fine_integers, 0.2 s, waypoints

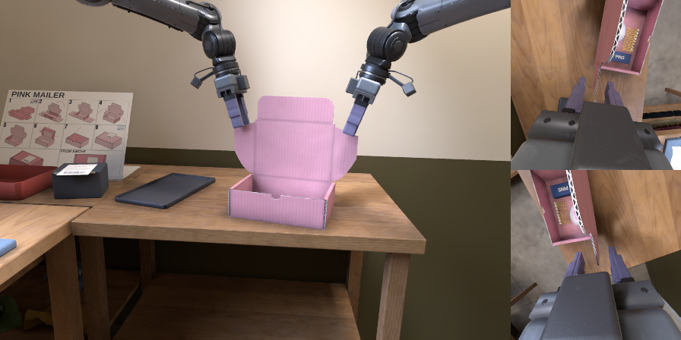R 337 -99 1009, 0 31 -95, 100 -4 -2, 47. L 350 186 1009, -3 -31 -95, -100 4 2, 38. Base. Camera -635 -127 1130, 94 26 -24, 27 -96 2
33695,-9911,100932,-20881,-20052,-3143,4679,34963,18631,100930,20046,-20806,2984,3819,0,0,0

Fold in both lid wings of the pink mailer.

33694,-9580,99779,-20888,-20059,-3167,2281,34919,18162,99721,20078,-20801,2997,2184,22,3,0
